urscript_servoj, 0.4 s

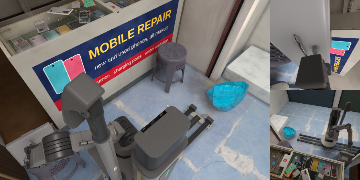R joints -87 49 -29 107 -81 40 57, 440 393 628, 89 -8 -44, 44 -3 90, 0. Torso joints 205. Base. Camera -295 225 1638, 48 -41 -78, -66 -75 -1
servoj([-1.5218, 0.8537, -0.5017, 1.8700, -1.4173, 0.6985, 0.9941])
rq_move(255)
set_torso([0.205])
set_base([0.000, 0.000, 0.0000])

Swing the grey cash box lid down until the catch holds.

servoj([-1.2531, 0.7865, -0.3446, 1.7732, -1.1840, 0.5364, 0.5926])
set_base([0.000, 0.000, -0.0001])
